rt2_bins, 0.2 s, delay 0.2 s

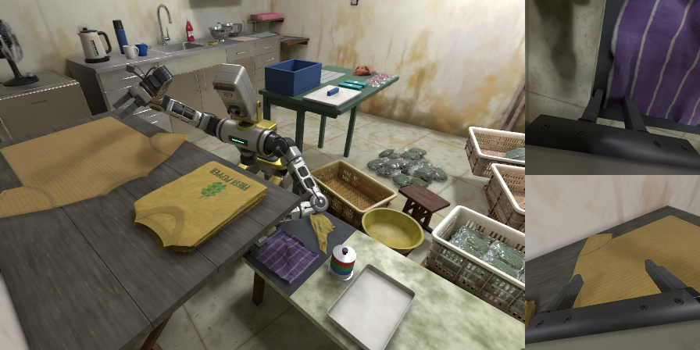R 515 -226 640, 81 -35 -46, -39 -92 1, 110. L 362 267 16, 0 0 -100, 21 98 0, 35. Base. Camera 1018 773 1003, -68 -47 -56, -56 83 -2

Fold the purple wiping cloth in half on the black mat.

0 128 128 128 128 128 128 0 129 131 128 128 127 128 211 128 128 128
